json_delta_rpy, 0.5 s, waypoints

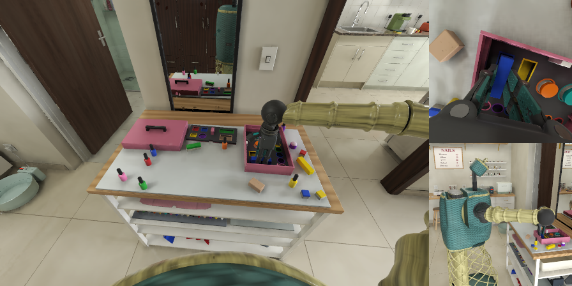R 614 -279 60, -1 0 -100, 97 -23 -1, 23. Base. Head -7 43. Camera 133 -11 617, 73 -9 -68, -12 -99 0

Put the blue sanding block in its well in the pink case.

{"arm": {"position": {"x": 0.0, "y": 0.4, "z": -11.3}, "grip": 0.14}}
